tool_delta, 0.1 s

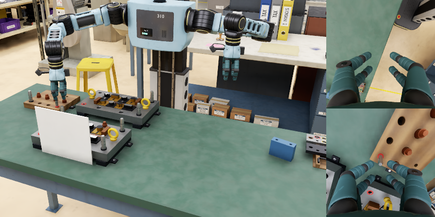R -461 633 1413, 0 100 -1, -15 1 99, 27, tips 18 -21 131, 19 22 131, -19 21 131, -19 -21 131. L 285 498 1336, 1 100 0, 7 0 100, 38, tips 19 27 131, 19 -27 131, -19 -27 131, -19 28 131. Base. Camera 717, 1 44 90, 100 -1 0

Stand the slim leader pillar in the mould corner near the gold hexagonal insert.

R501500516500500500500i500500500m500500500r500500500 L500500500500500500501i500500499m500500500r500500500 B500500500
